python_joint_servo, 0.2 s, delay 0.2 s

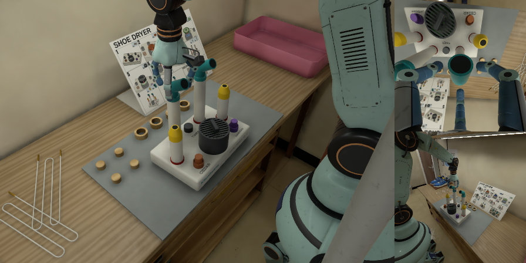R joints -7 14 100 -1 60 -55, 465 57 283, 1 0 -100, 46 89 1, 73, tips 0 -46 146, 37 21 147, -39 22 147. Torso joints 305. Base. Camera 2 531 756, 44 -56 -70, -78 -62 1
arm.servo_j([-0.123, 0.246, 1.747, -0.013, 1.042, -0.962])
arm.gripper.move(0.073)
arm.move_thumb(0.000, -0.046, 0.146)
arm.move_index(0.037, 0.021, 0.147)
arm.move_middle(-0.039, 0.022, 0.147)
torso.move(0.305)
base.move(0.000, 0.000, 0.000)

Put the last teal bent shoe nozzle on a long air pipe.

arm.servo_j([-0.119, 0.158, 1.675, -0.011, 1.204, -0.969])
arm.gripper.move(0.090)
arm.move_thumb(0.000, -0.053, 0.146)
arm.move_index(0.046, 0.027, 0.147)
arm.move_middle(-0.047, 0.027, 0.146)
